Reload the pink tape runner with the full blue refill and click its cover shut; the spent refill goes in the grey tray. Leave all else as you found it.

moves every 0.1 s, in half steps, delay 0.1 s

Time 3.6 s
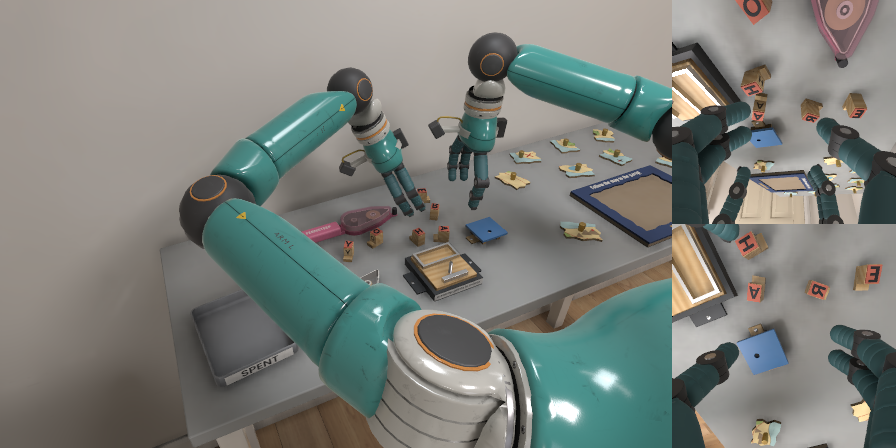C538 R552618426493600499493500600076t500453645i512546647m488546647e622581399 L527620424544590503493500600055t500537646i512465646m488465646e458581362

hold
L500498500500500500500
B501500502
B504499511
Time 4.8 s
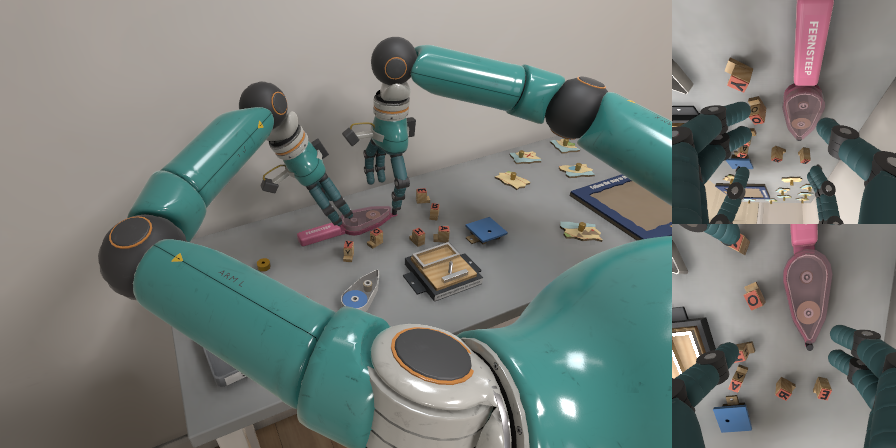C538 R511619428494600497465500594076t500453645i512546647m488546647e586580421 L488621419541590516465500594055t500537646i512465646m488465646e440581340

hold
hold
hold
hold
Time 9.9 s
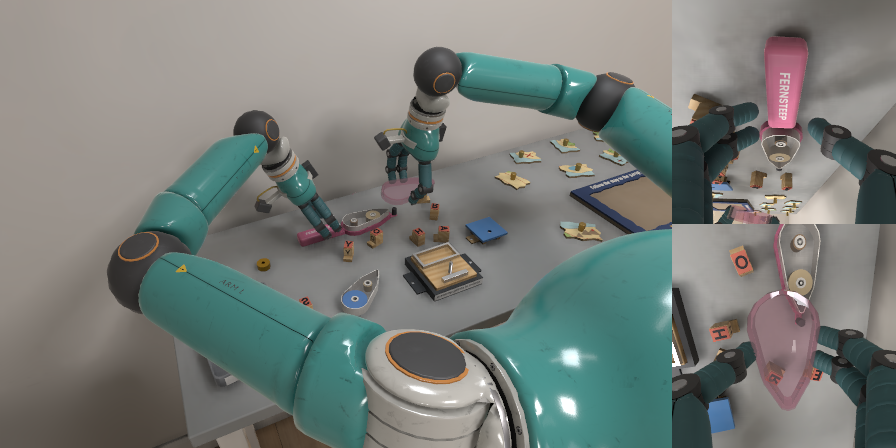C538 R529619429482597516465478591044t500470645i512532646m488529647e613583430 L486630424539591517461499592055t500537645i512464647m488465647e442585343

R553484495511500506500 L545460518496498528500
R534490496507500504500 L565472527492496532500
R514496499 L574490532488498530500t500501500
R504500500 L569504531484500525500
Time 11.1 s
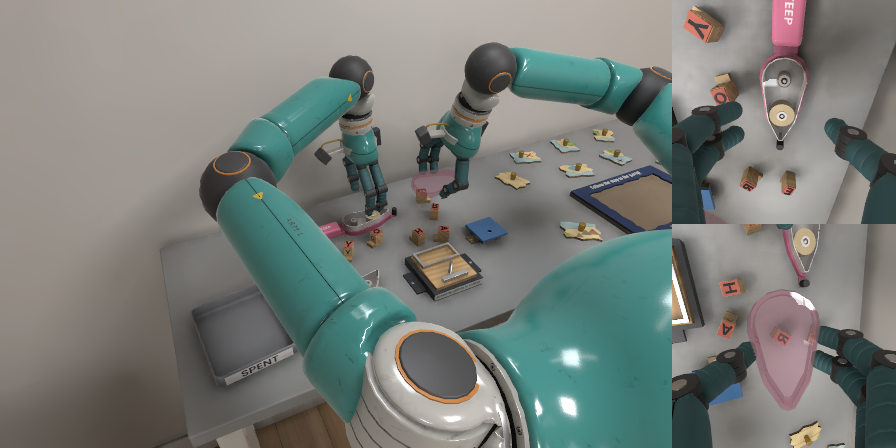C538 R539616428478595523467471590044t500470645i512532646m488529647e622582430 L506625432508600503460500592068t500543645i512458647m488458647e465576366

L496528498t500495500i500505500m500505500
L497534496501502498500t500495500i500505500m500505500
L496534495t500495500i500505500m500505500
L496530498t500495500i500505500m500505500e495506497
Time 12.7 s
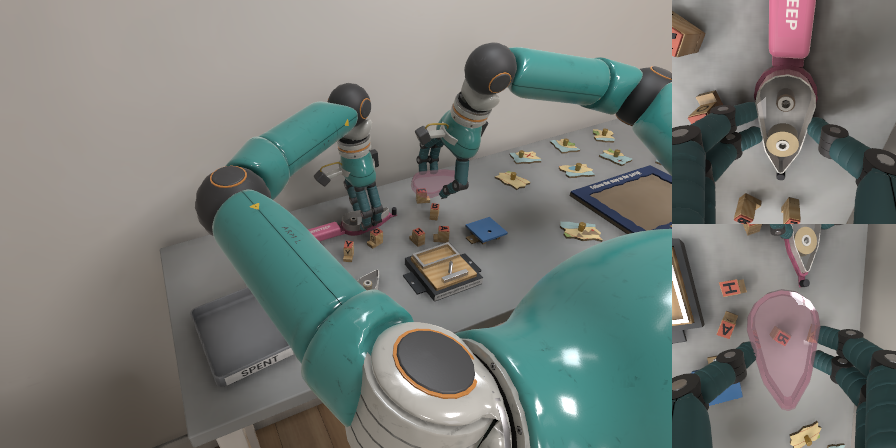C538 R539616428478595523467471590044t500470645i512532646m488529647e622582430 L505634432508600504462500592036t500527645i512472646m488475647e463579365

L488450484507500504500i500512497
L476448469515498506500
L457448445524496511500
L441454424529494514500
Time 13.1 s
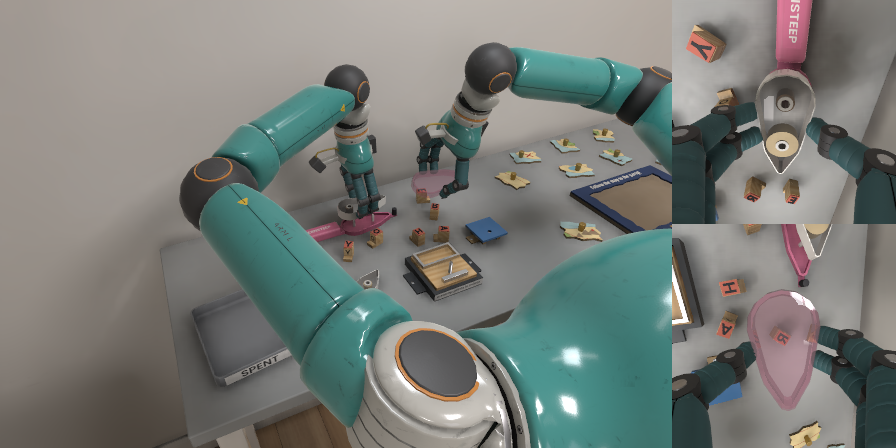C538 R539616429477595523467471590044t500470645i512532646m488529647e622582430 L501624427505599512461491592035t500526645i512472646m488475647e454573357

L433462411525494512500
L430470407518494512500
L427478405509494512500
L426486407502496508500
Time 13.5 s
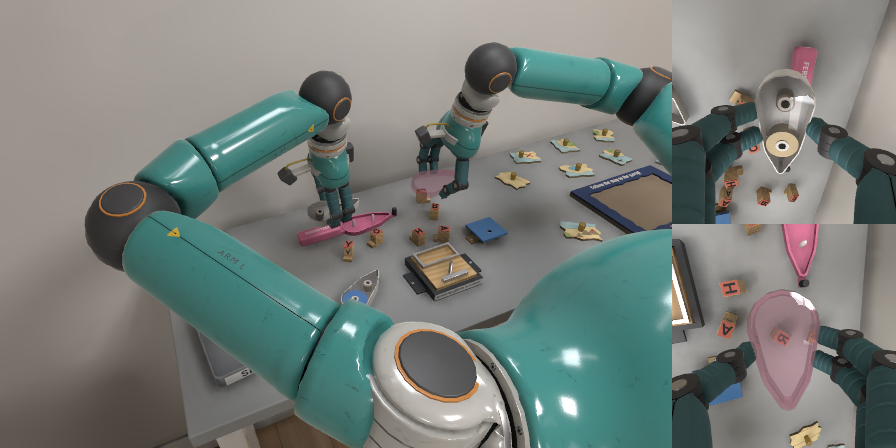C538 R539616428477595523467471590044t500470645i512532646m488529647e622582430 L486616408494595529459471586035t500526645i512472646m488475647e439568333

L426498407494496503500
L426508407488496500500e475488392
L425520408483496498500
L425526408480496491500
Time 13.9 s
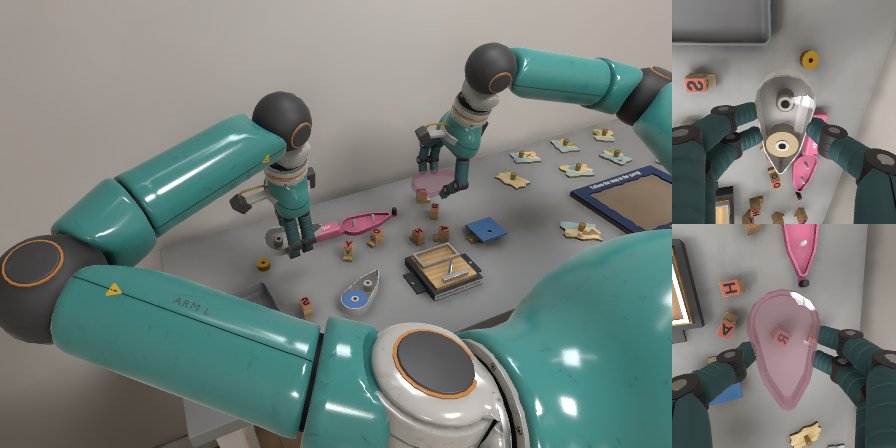C538 R539616428477595523467471590044t500470645i512532646m488529647e622582430 L470616388491596525456474586035t500526645i512472646m488475647e433567310

L428534415476498485500
L433536422474500481500
L449530440477500483500
L467520461486500488500
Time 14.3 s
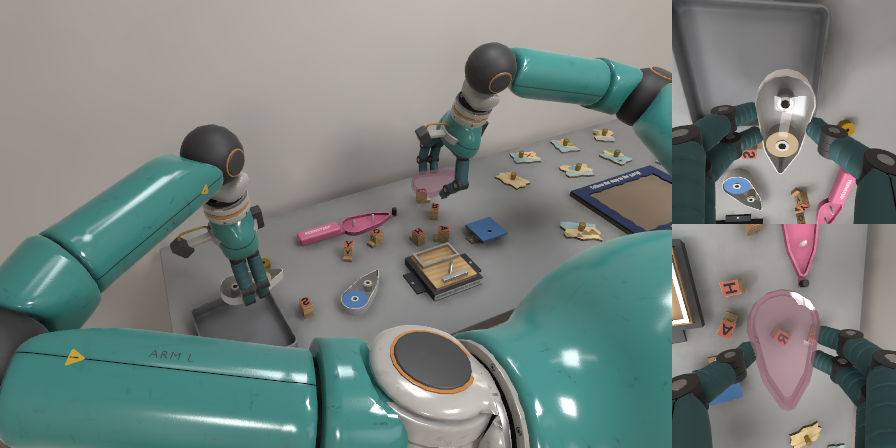C538 R539616428477595523467471590044t500470645i512532646m488529647e622582430 L455623370502600508454494588035t500526645i512472646m488475647e432567293

L485512482492500493500
hold
L500500500499500502500
hold
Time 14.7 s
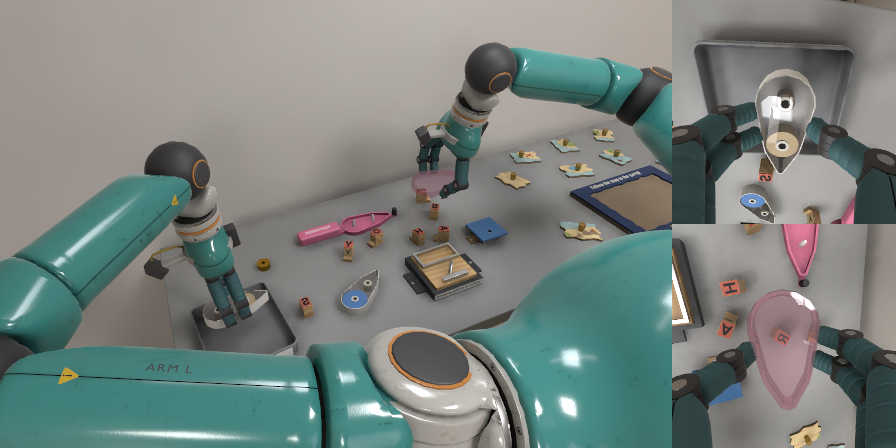C538 R539616428478595523467471590044t500470645i512532646m488529647e622582430 L453626366506600503454500589035t500526645i512472646m488475647e432568292

L500500500
L500508500500498500500
L500516500
Rt500537484m500469488 L499526497499498497500
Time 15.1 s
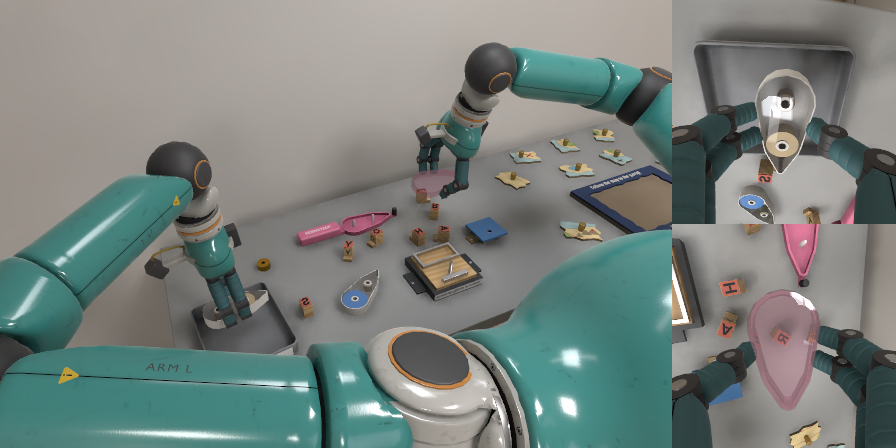C538 R539616428478595523467471590044t500470645i512532646m488529647e622582430 L453627366506600503453500588035t500526645i512472646m488475647e432568292

L499532497
L499534497500498500500
L500532500
L500524500
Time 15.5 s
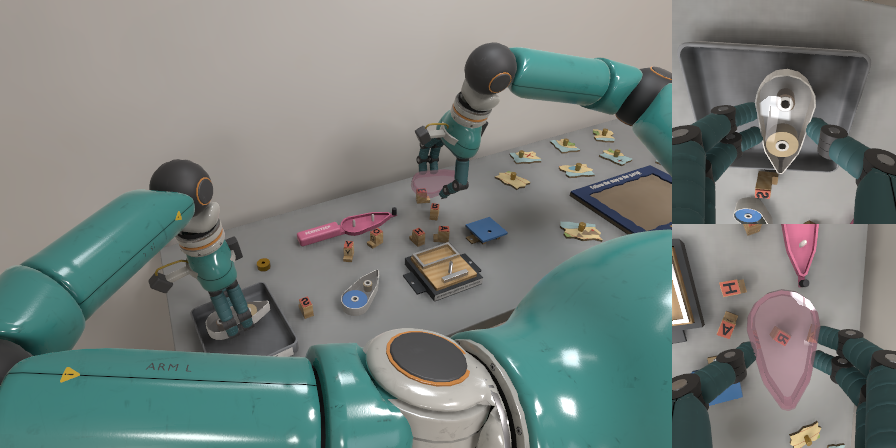C538 R539616428478595523467471590044t500470645i512532646m488529647e622582430 L452633366507600503452501588035t500526645i512472646m488475647e432569292

L500516500
L500510500
L500506500
L500504500
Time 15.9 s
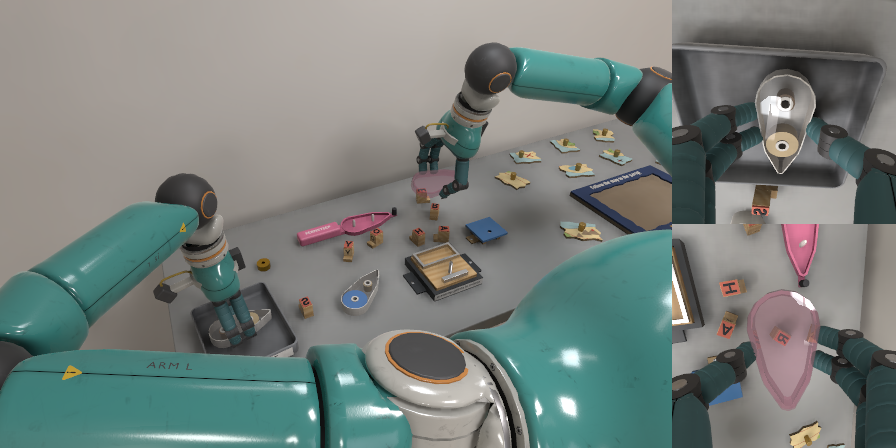C538 R539616428478595523467471590044t500470645i512532646m488529647e622582430 L452636366506600503452501588035t500526645i512472646m488475647e432570292

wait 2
Lt500494499i500506499m500505499
Lt500499500i500500501m500500501
L500500500t500501500i500498500m500498500
L500494500t500503500i500497500m500497500
L500480500t500504500i500496500m500496500
L502464501t500508500i500493500m500491500
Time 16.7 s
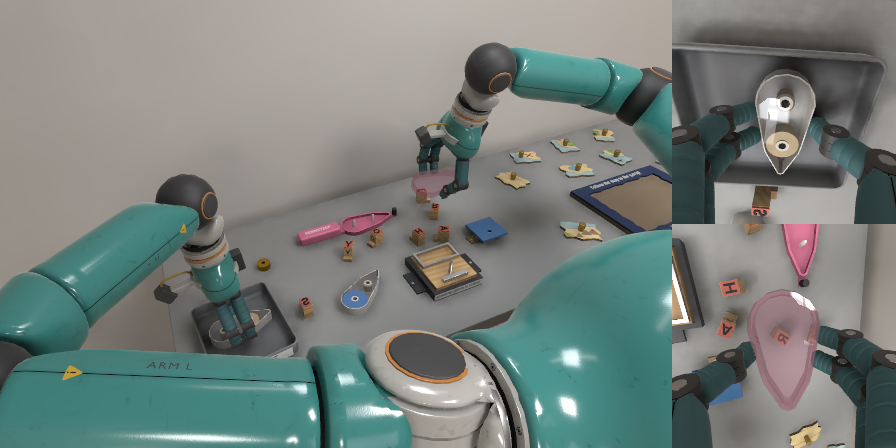C538 R539616428478595523467471590044t500470645i512532646m488529647e622582430 L453636366506600503452501588041t500529645i512470647m488473647e432569292

L513452505505496503500t500514500i500487500m500485500
L529444509510490508500i500490500
L557442517516484513500
L581448526519478515500
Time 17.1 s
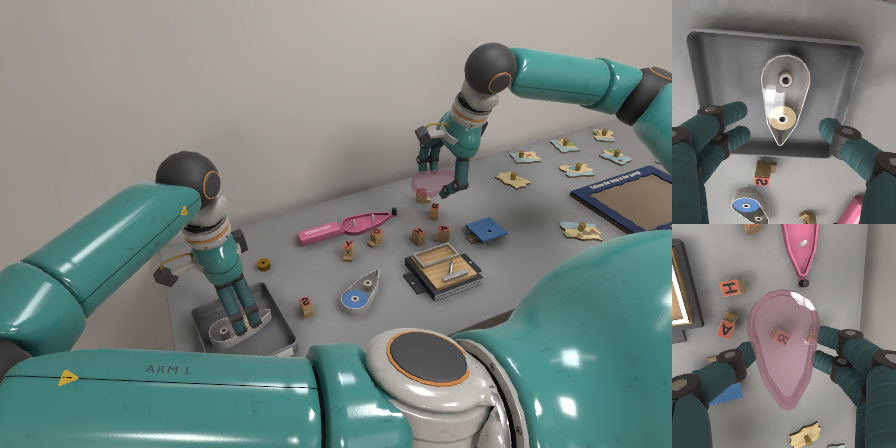C538 R539616428478595523467471590044t500470645i512532646m488529647e622582430 L457625367502600508447494585065t500542645i512459647m488460647e432567292

L596462532518472510500e500488562
L603474536513470501500
L603490536507472492500
L603508536498472487500
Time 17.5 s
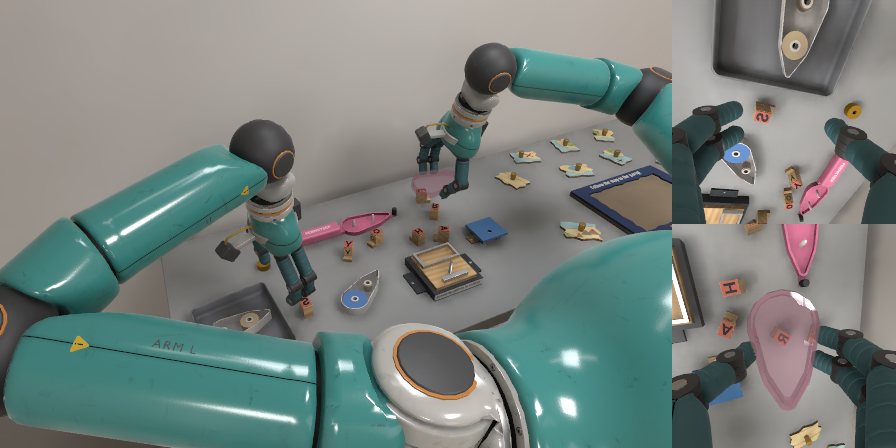C538 R539616428478595523467471590044t500470645i512532646m488529647e622582430 L477617374494598519432482572068t500543645i512458647m488458647e433566309

L599524536491472484500
L591532534486476483500e529510605
L569530524484482487500
L545522518489488491500
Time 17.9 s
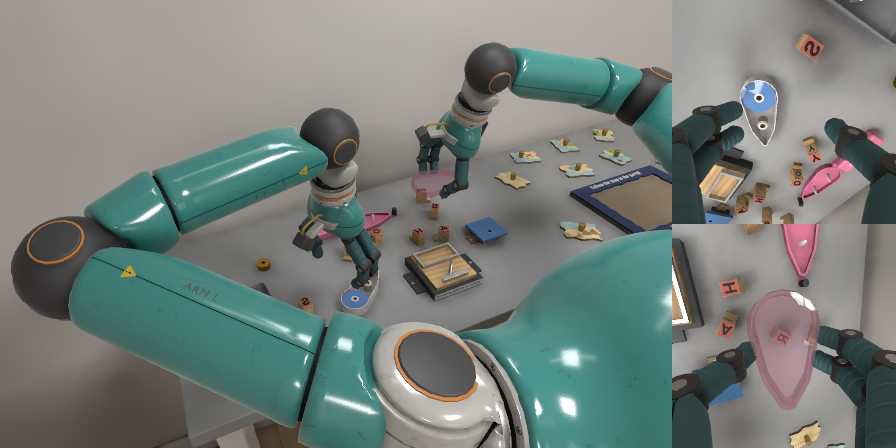C538 R539616429478595523467471590044t500470645i512532646m488529647e622581430 L498623382502599511419495559068t500543645i512458647m488458647e438568331

R500500500 L520512509494494494500
L506504501
hold
hold
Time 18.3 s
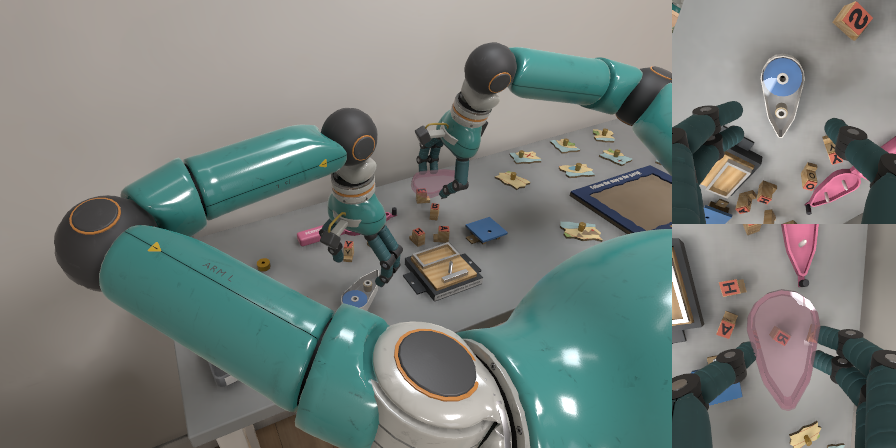C538 R539616429478595523467471590044t500470645i512532646m488529647e622582430 L502625383504600507417500555068t500543645i512458647m488458647e439569334

L498508499t500496500i500504500m500504500
L499518497t500495500i500505500m500505500
L500530496t500495500
L498536495t500495500i500505500m500505500
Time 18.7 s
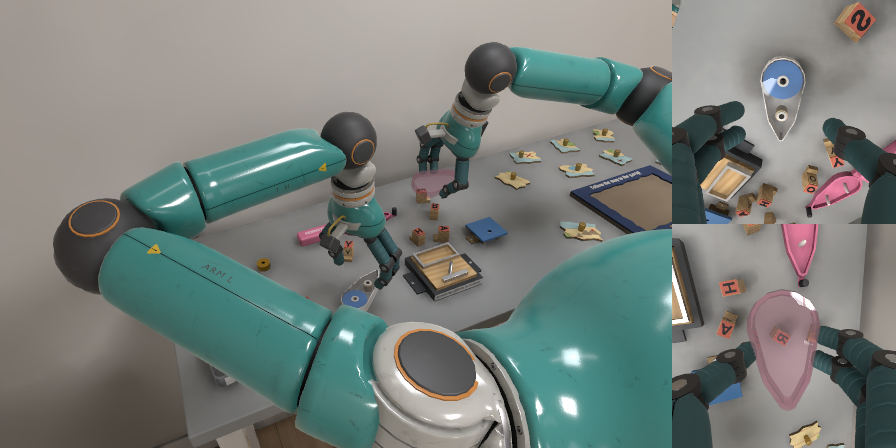C538 R539616429478595523467471590044t500470645i512532646m488529647e622582430 L502627383505600507417500555062t500540645i512461647m488461647e439571334

L498538495t500495500i500505500m500505500
L499534497500498500500t500495500i500505500m500505500
L501526498t500495500i500505500m500505500
L501520498t500495500i500505500m500505500
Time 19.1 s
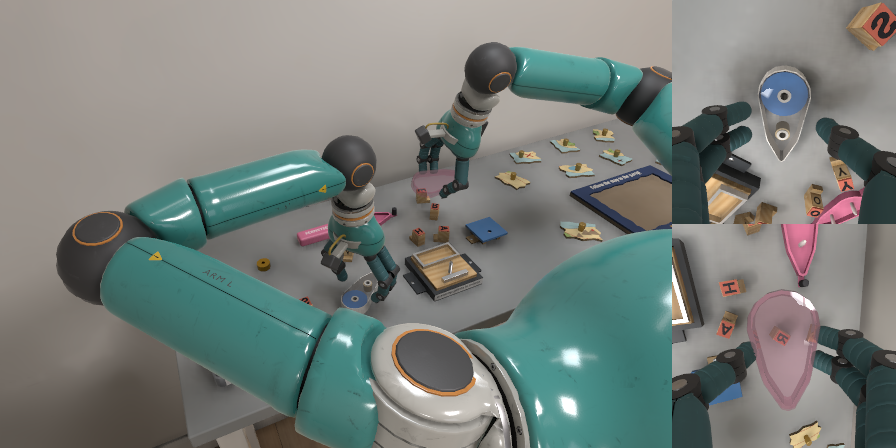C538 R539616429478595523467471590044t500470645i512532646m488529647e622582430 L502635382505600507416500555051t500535645i512466647m488466647e438574334

L500514500t500495500i500505500m500505500
L500510500t500495500i500506500m500506500
Lt500495500i500506500m500506500
Lt500495500i500506500m500506500
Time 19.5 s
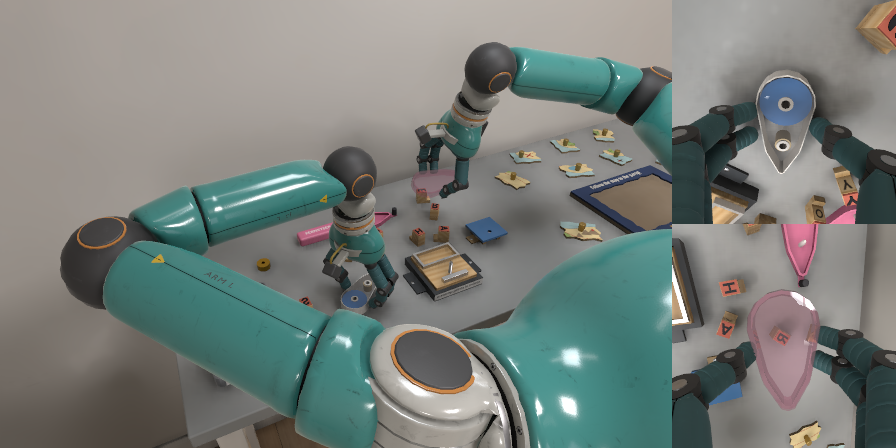C538 R539616429478595523467471590044t500470645i512532646m488529647e622582430 L502638382505600507416500555040t500529645i512472647m488472647e438575335

Lt500501500i500500499m500506500
L500496500t500499499i500502499m500501499
L500484500t500493498i500506498m500504498
L499470502t500487497i500509498m500506498
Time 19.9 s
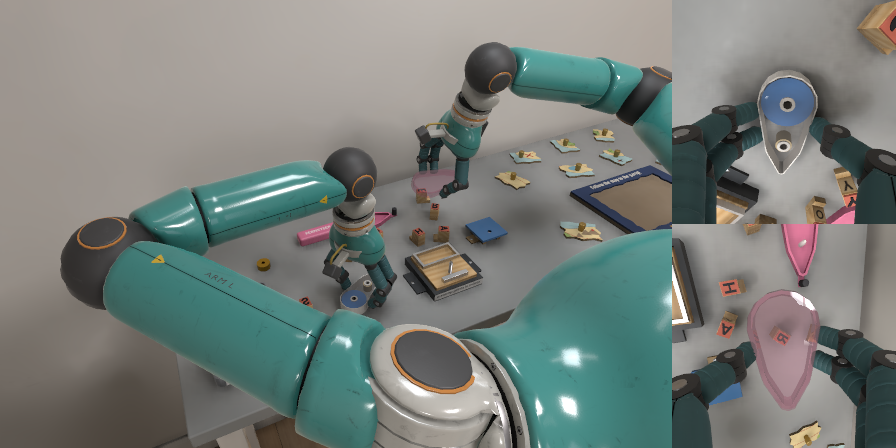C538 R539616429478595523467471590044t500470645i512532646m488529647e622582430 L502637382505600507416500555039t500530646i512472647m488476647e438575335

L501454507503502499500t500484496i500511498m500509498e503472495
L503444515506504501500t500486496
L510442540512512507500i500512497m500510497
L516446566519520511500
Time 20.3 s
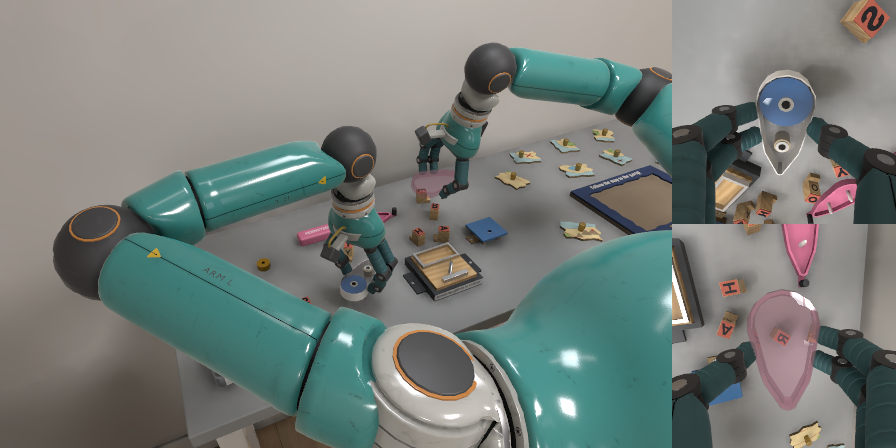C538 R539616428478595523467471590044t500470645i512532646m488529647e622582430 L502627384504599510418498557036t500527645i512473647m488475647e440569336

L522454589522528510500
L523464604519532511500
L523482611511534509500
L523500611503536506500e550504566
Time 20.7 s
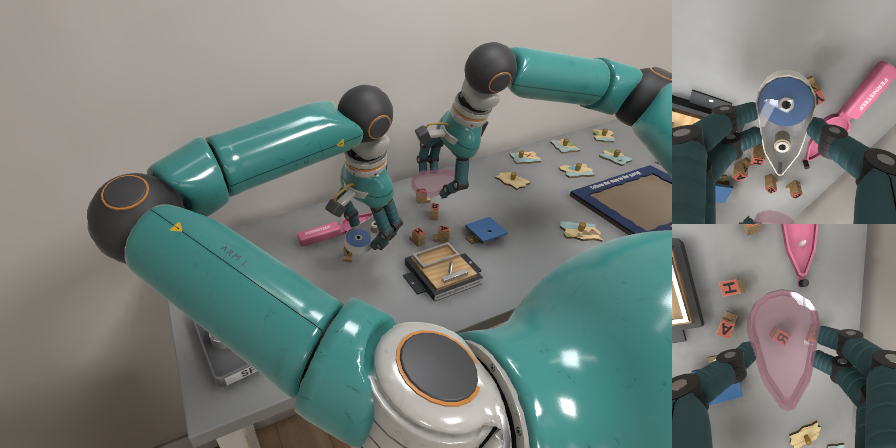C538 R539616429478595523467471590044t500470645i512532646m488529647e622582430 L507618404500597523432483571035t500527645i512473647m488476646e448568348

L523520611491536504500e559516571
L522532610481536501500e575526580
L518544592475530500500
L513544571476524498500
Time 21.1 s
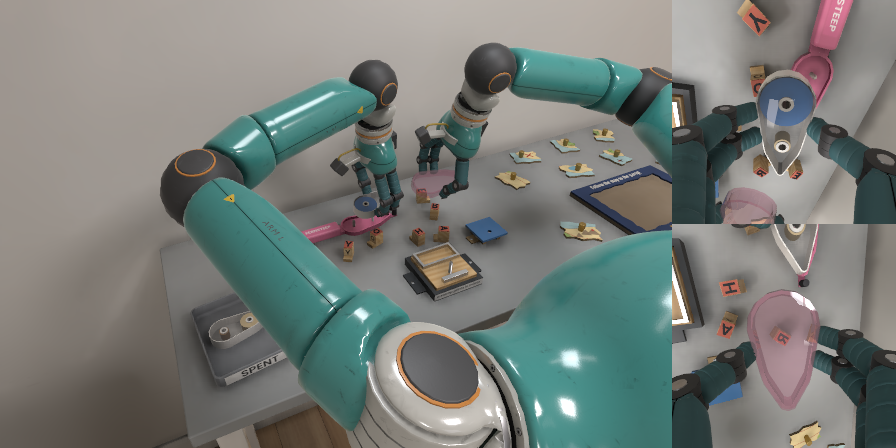C538 R539616429478595523467471590044t500470645i512532646m488529647e622582430 L512622428504599514453490588035t500527645i512473647m488476646e464573365

L507538541483514498500
L504526518492506498500
L500512504
hold
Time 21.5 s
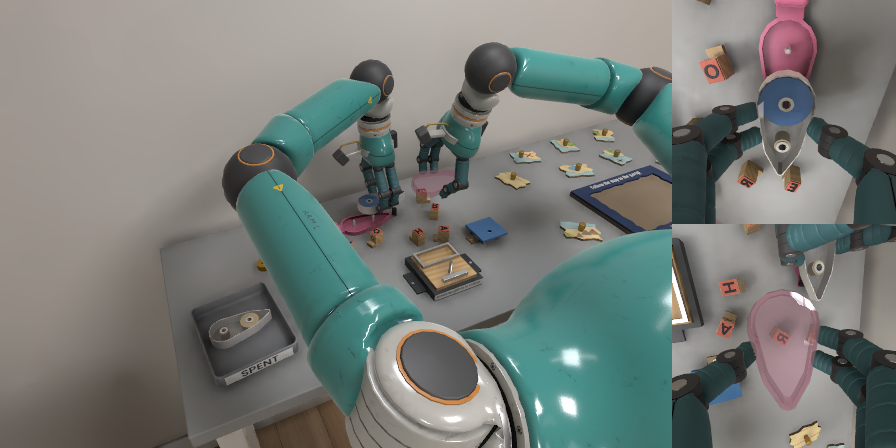C538 R539616429478595523467471590044t500470645i512532646m488529647e622582430 L513628435506600502462500592035t500527645i512473647m488476646e471576370

L500500500502500501500
hold
L498500499
L489502494
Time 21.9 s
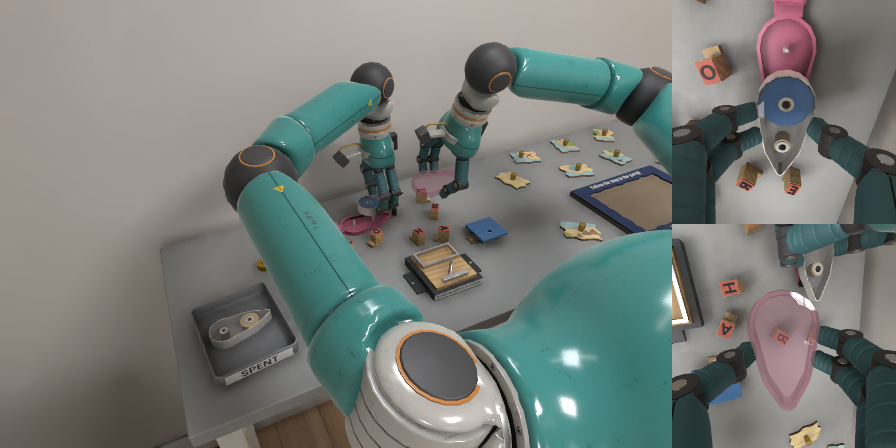C538 R539616429478595523467471590044t500470645i512532646m488529647e622582430 L513629435506600503462500592035t500527645i512473647m488476646e471576370

L480504491500498500500
L468506487
L461508483497496501500
L471512486
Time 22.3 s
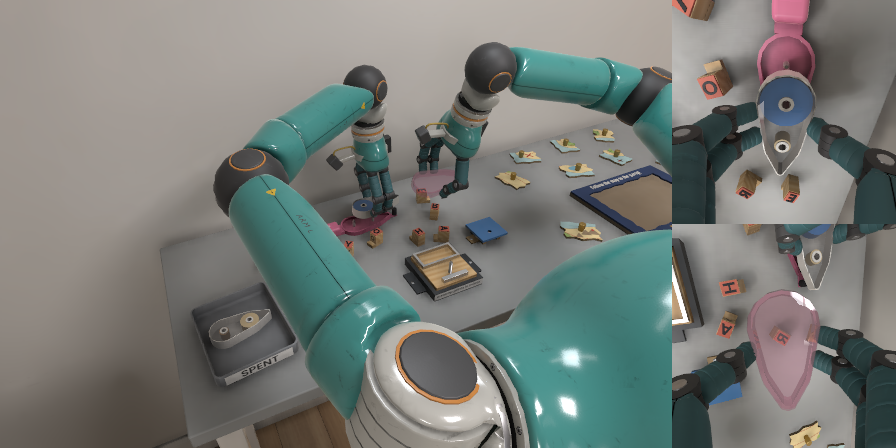C538 R539616429478595523467471590044t500470645i512532646m488529647e622582430 L508630433505600503461499592035t500527645i512473647m488476646e466577367

L485514494
L496514500
L500516500
L501518498
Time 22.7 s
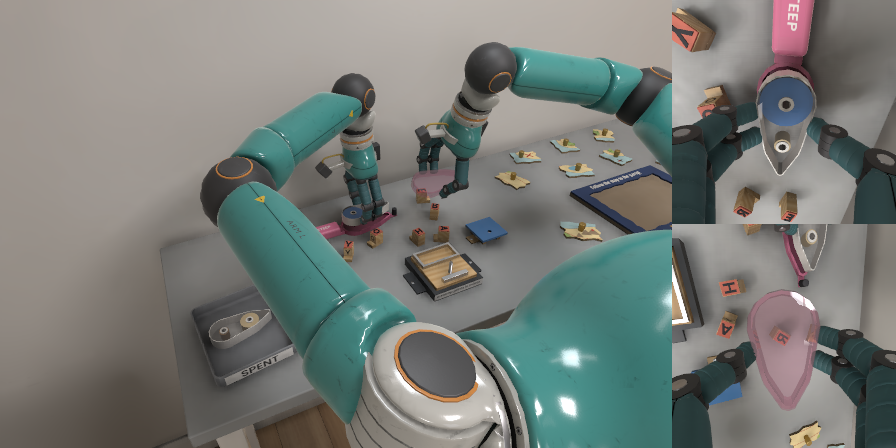C538 R539616429478595523467471590044t500470645i512532646m488529647e622582430 L505633432505600502460500592035t500527645i512473647m488476646e465579366

L500518500
L500514500
L500510500
hold
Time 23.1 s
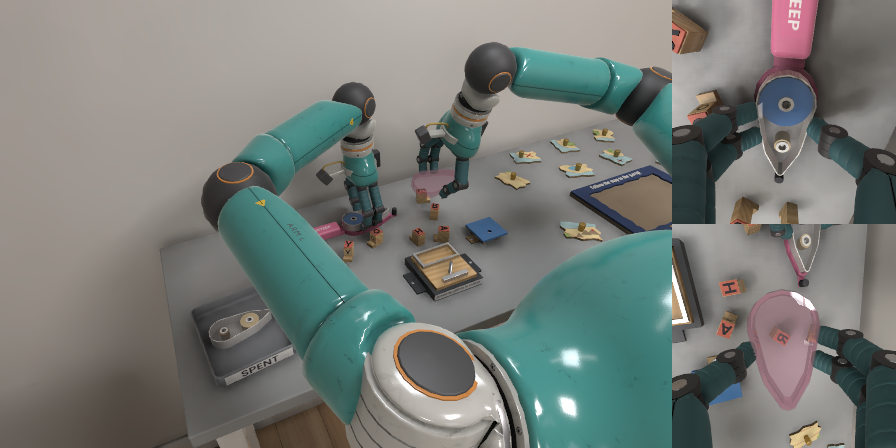C538 R539616429478595523467471590044t500470645i512532646m488529647e622582430 L505636432505600502460501592035t500527645i512473647m488476646e464580366

L500502500
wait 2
Lt500493498i500506499m500505499
L500504500t500499500i500500501m500500501
L499500502t500501500i500498500m500498500
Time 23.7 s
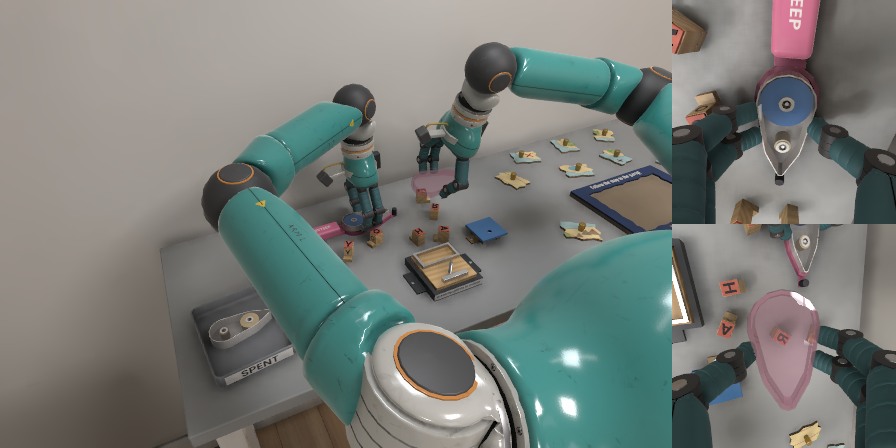C538 R539616429478595523467471590044t500470645i512532646m488529647e622582430 L505637432505600502460501592037t500528645i512473647m488475647e464580366

L500496500t500502500i500497500m500497500
L500482500t500504500i500496500m500496500
L500466500t500508500i500493500m500491500
R493498501498500499500 L497454496502500501500t500509500i500492500m500490500
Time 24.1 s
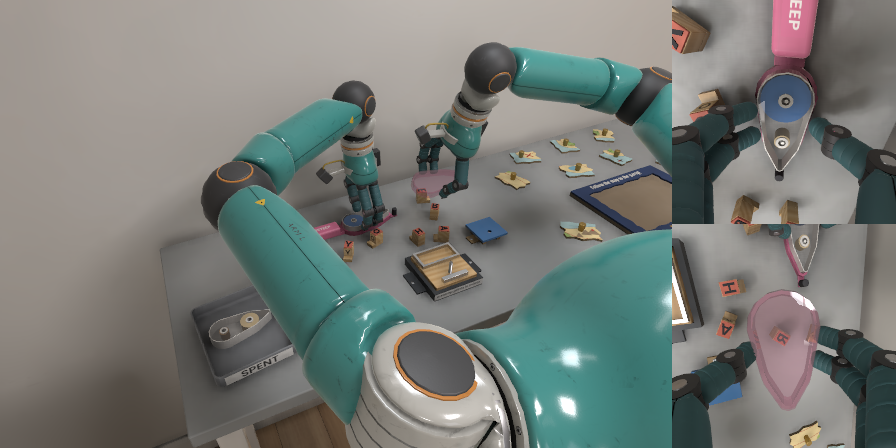C538 R539616429478595523467471590044t500470645i512532646m488529647e622582430 L505634432505600502460500592043t500531645i512469647m488472647e464579366

R484496500 L491452488504500502500
R467494502496500498500 L480456471507500504500m500495500
R450492504493500496500 L469464453511500504500
R438496505491500495500 L459470441517498507500
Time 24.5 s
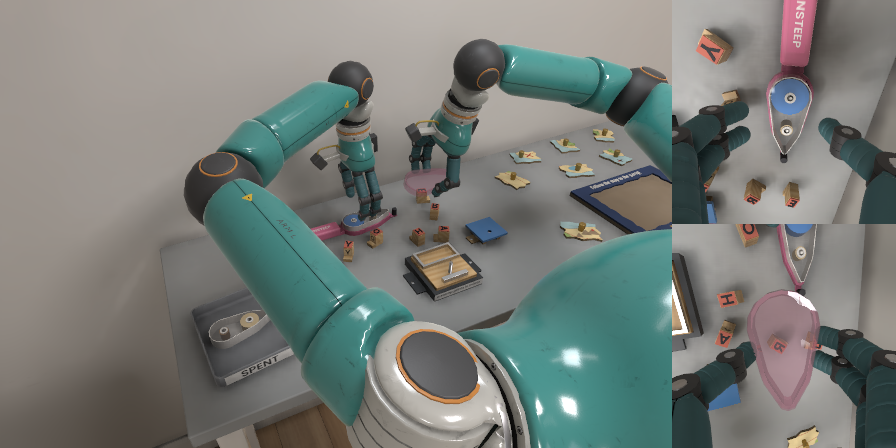C538 R533615429479596519466474591044t500470645i512532646m488529647e614581430 L501624426502600507460494591059t500538645i512463647m488463647e458573360

R434502505493500496500 L454474434518498508500
R434512505492500498500 L453476431517500507500
R436520504492500498500e440500490 L455476432517500507500
R440528506491500495500 L456476435516498509500
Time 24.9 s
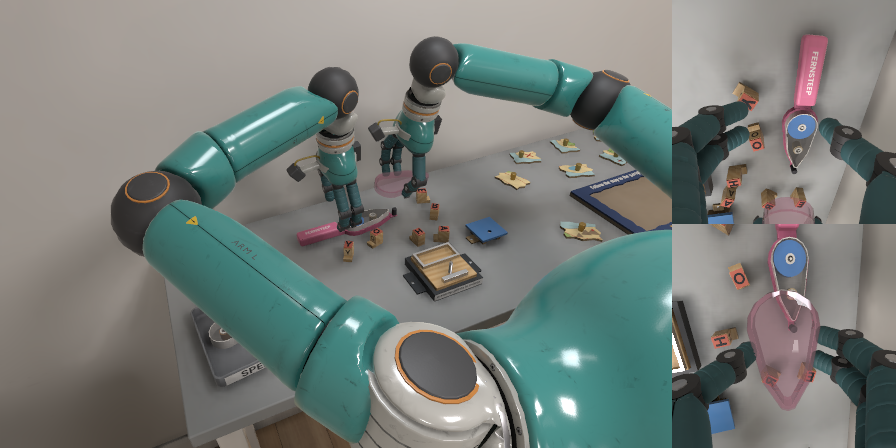C538 R520616430481597514466481592044t500470645i512532646m488529647e603582429 L492619413497598520460481590059t500539645i512462647m488462647e447570348

R443534505489500491500 L457478437514498508500
R445540504483500489500 L467484452511500506500
R448542503483498489500 L479490468507500504500
R461540504485498490500t500536485i500468489m500469487 L490494485504500502500
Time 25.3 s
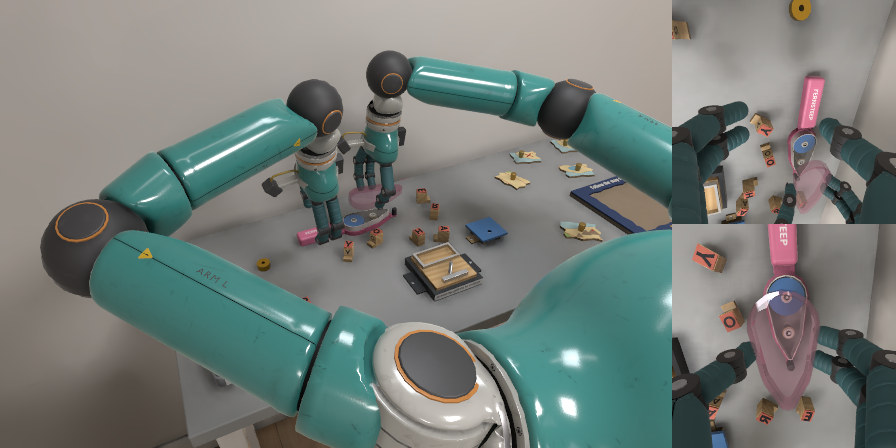C538 R507625431490599502464494593044t500470645i512532646m488529647e585584423 L484615401492595530460469586059t500539645i512462647m488462647e438568330

R476534503490500490500 Le499492493
R487524502
R495514502498500499500
hold
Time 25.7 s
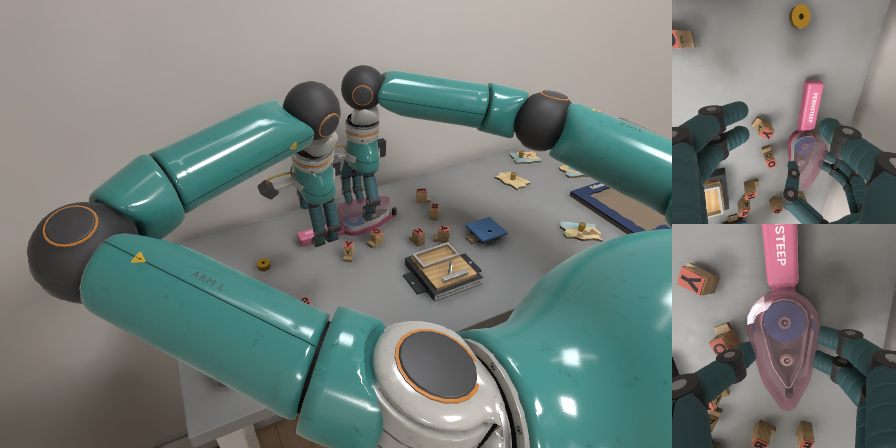C538 R503631431494600497464501593044t500470645i512532646m488529646e578586420 L483614401492595530460469586059t500539645i512462647m488462647e438567329

hold
hold
R502502501
R504508502502500501500
R504512502
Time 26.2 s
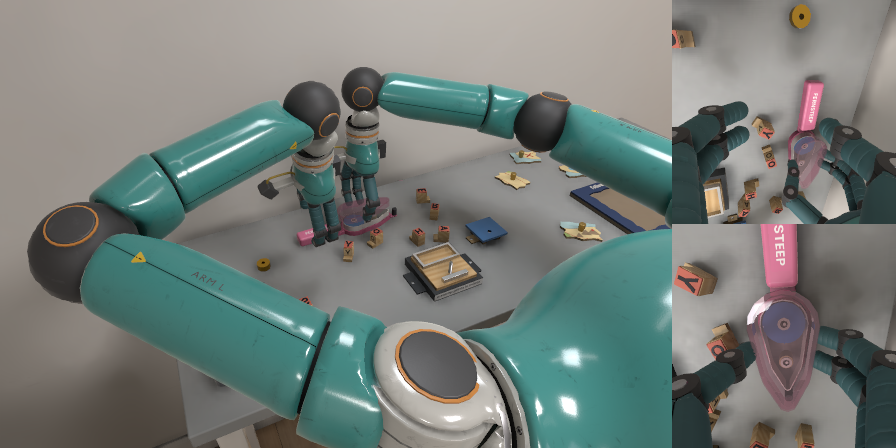C538 R503631431494600497464501593044t500470645i512532646m488529646e579586421 L483614401492595530460469586059t500539645i512462647m488462647e438567329

R505516503
R504518500
R503520499
R500520500
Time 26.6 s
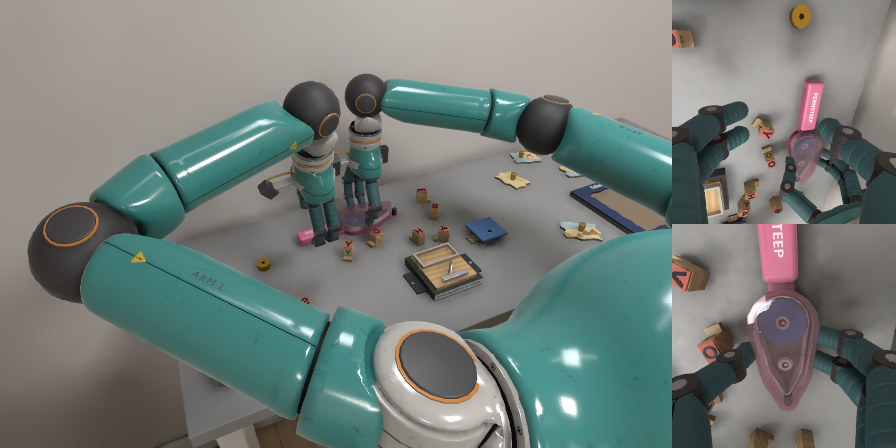C538 R504635432494600497464500593044t500470645i512532646m488529646e580589421 L483614401492595530460469586059t500539645i512462647m488462647e438567329

R500520500
R500522500
R500528500
R500534500
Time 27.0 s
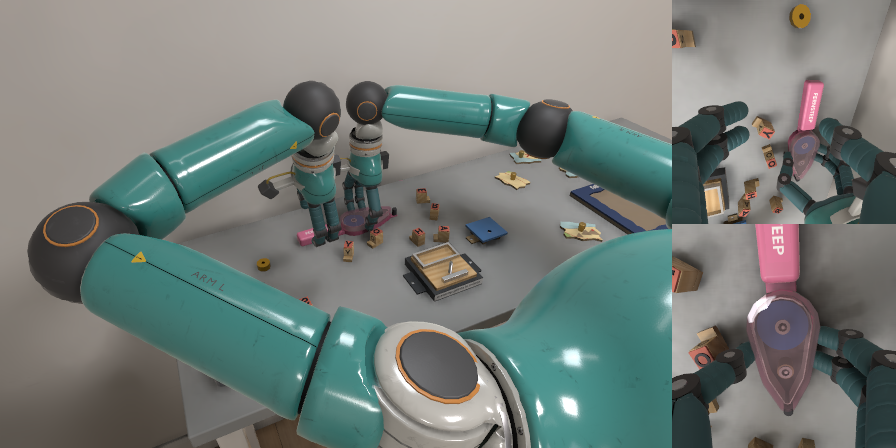C538 R504637432493600498464499593043t500470645i512532646m488529646e581590421 L484614401492595530460469586059t500539645i512462647m488462647e438567329

R500534500t500538482i500469490m500471490
R500534500
R500532500
R500524500
R500514500
R500504500
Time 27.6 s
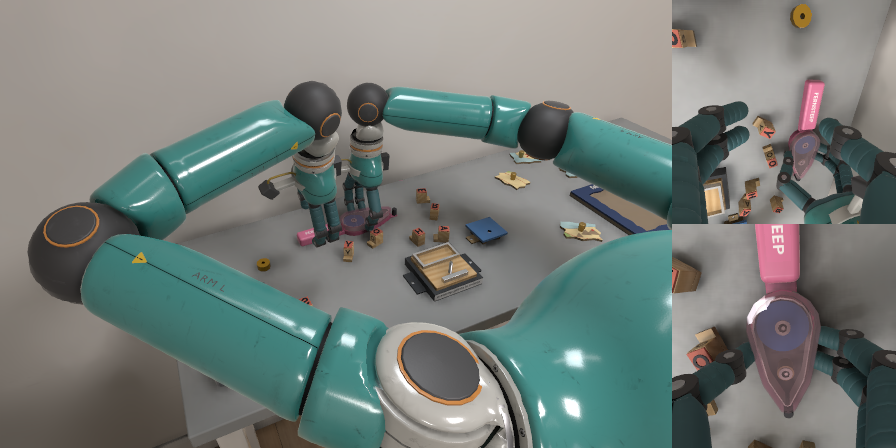C538 R504637432493600498464499593043t500470644i512532646m488529646e581590421 L484614401492595530460469586059t500539645i512462647m488462647e438567329

R500494500
R500490500
R500488500
hold
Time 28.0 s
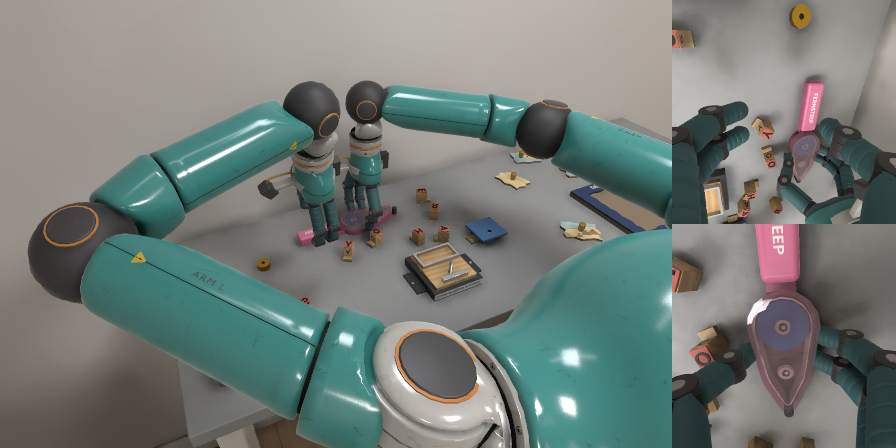C538 R504636432494600497464500593044t500470644i512532646m488529646e580589421 L483614401492595530460469586059t500539645i512462647m488462647e438567329

hold
hold
R498506499t500520494i500483496m500484496
R498512499t500499500i500499500m500499500
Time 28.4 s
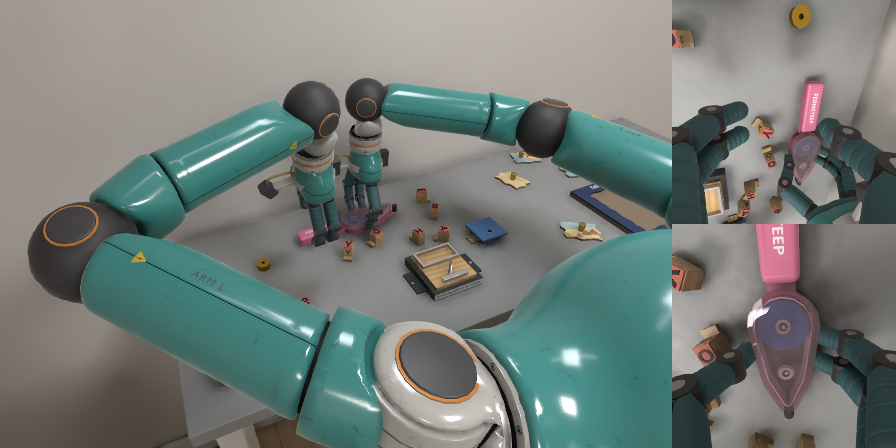C538 R504636432494600497464500593044t500470644i512532646m488529646e580589421 L483614401492595530460469586059t500539645i512462647m488462647e438567329

R500510500t500499500i500501500m500501500
Rt500498500i500503500m500503500
R502494501t500498500i500504500m500504500
R502486501t500492500i500508500m500509500
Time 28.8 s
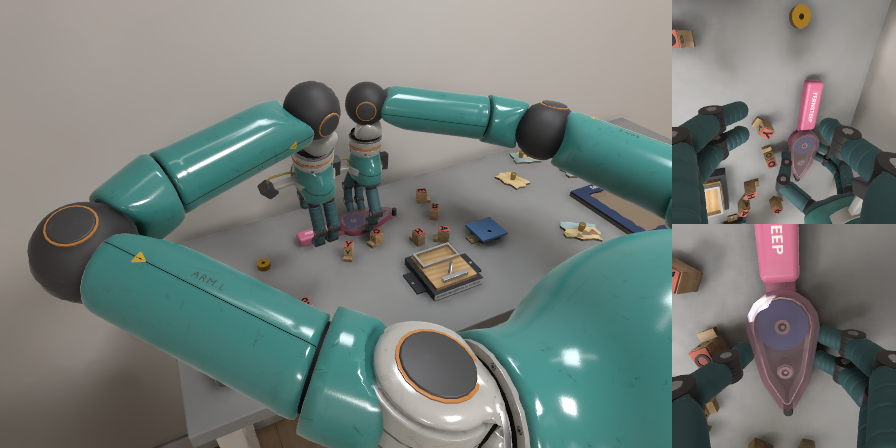C538 R504637432494600497464500593050t500467645i512535646m488532646e580590421 L483614401492595530460469586059t500539645i512462647m488462647e438567329

R500468500t500490500i500508500m500510500
R504452500502500501500i500505500e505468503
R522446498507500504500t500496501m500504500
R541448495511500509500
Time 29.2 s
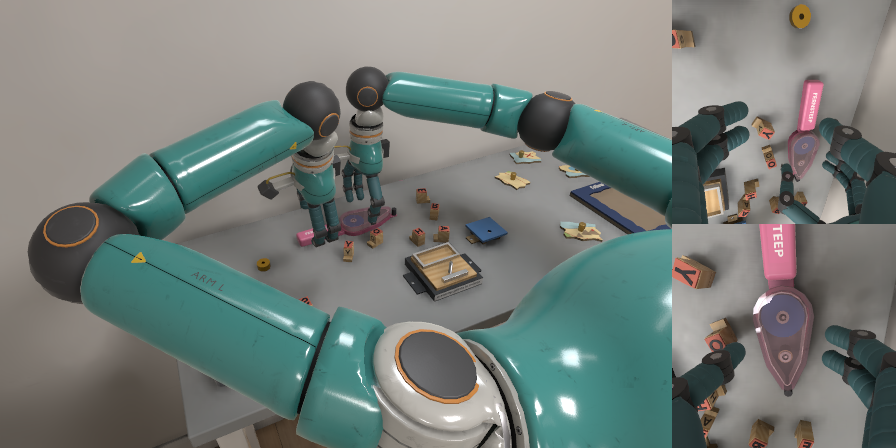C538 R506628432492600500464497593067t500457645i512542646m488541646e583585423 L483614401492595530460469586059t500539645i512462647m488462647e438567329

R566454493516502513500
R582462492519502515500
R587466491522502514500
R583468491522502514500
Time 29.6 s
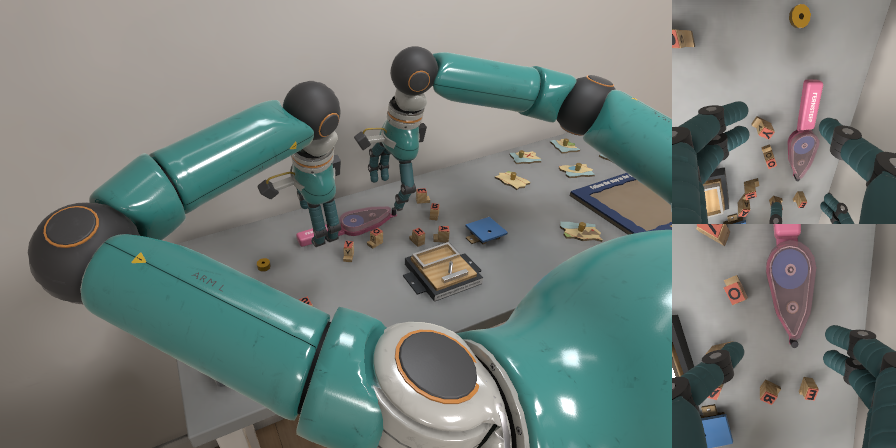C538 R522619430482597514466481592068t500457646i512542646m488542646e603583429 L484614401492595530460469586059t500539645i512462647m488462647e438567329

R564474492517500511500
R541484495510500508500
R517492498
R505498498
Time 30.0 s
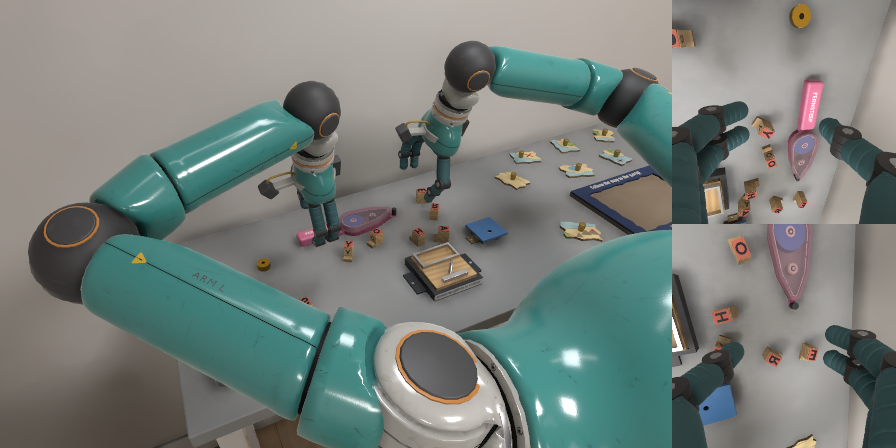C538 R532615429476594523469470590068t500457646i512542646m488542646e615582430 L484614401492595530460469586059t500539645i512462647m488462647e438567329

hold
hold
hold
hold
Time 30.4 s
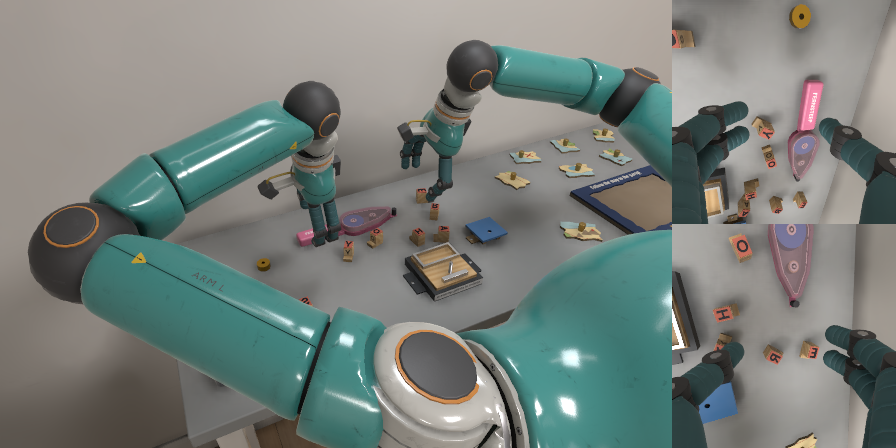C538 R532615429476594522468471590068t500457646i512542646m488542646e615582430 L483614401492595530460469586059t500539645i512462647m488462647e438567329

hold
hold
hold
hold
